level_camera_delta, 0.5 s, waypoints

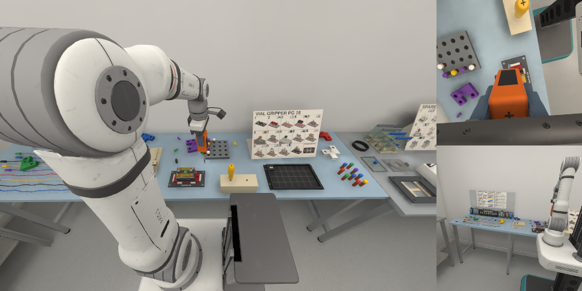R -70 437 460, 1 100 0, -17 0 -99, 42. Base. Head -90 46. Camera 737, 0 72 70, 100 0 0

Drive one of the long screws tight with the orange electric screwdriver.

R366521504500511500490 E501500
